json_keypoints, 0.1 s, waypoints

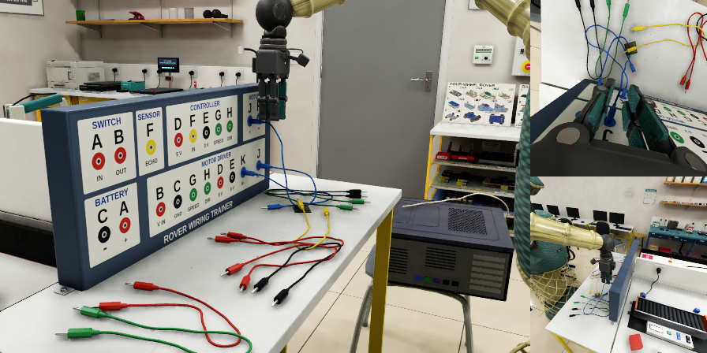R 737 -197 1081, 0 1 -100, 0 100 1, 24. Camera 224 888 1233, 42 -87 -25, -90 -44 1
{"arm": {"points": [737.0, -198.2, 1200.8, 737.1, -219.0, 1080.7, 737.2, -175.5, 1081.0]}}

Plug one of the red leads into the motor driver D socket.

{"arm": {"points": [696.1, -189.1, 1214.5, 695.8, -209.9, 1094.3, 696.1, -166.3, 1094.7]}}
